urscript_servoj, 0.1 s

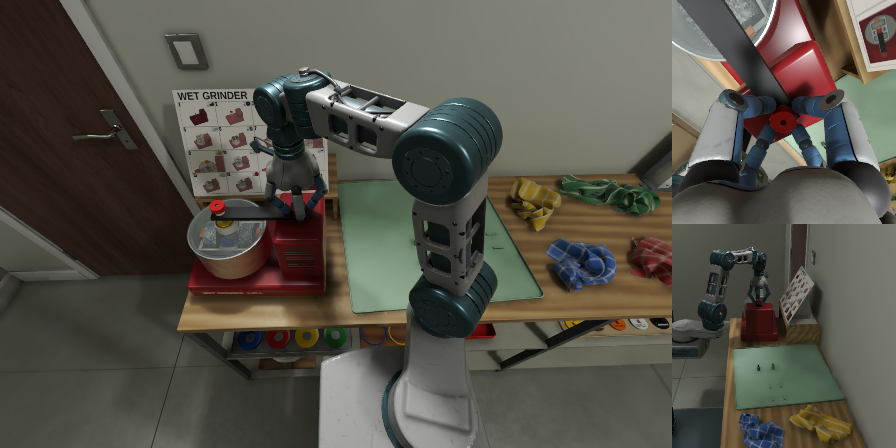R joints 13 -63 13 92 0 75 128, 468 251 269, 0 0 -100, 21 -98 0, 37, tips 0 -28 157, 28 0 157, 0 28 157, -28 0 157. Torso joints 590. Base. Camera 15 163 775, 62 0 -79, -1 -100 0
servoj([0.2350, -1.0990, 0.2299, 1.5989, -0.0021, 1.3159, 2.2270])
rq_move(196)
set_thumb([0.000, -0.028, 0.157])
set_index([0.028, 0.000, 0.157])
set_middle([0.000, 0.028, 0.157])
set_ring([-0.028, 0.000, 0.157])
set_torso([0.590])
set_base([0.000, 0.000, 0.0000])

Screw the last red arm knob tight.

servoj([0.2329, -1.0983, 0.2305, 1.5974, -0.0020, 1.3167, 2.2304])
rq_move(174)
set_thumb([0.000, -0.035, 0.157])
set_index([0.035, 0.000, 0.157])
set_middle([0.000, 0.035, 0.157])
set_ring([-0.035, 0.000, 0.157])
set_base([0.000, 0.000, 0.0001])
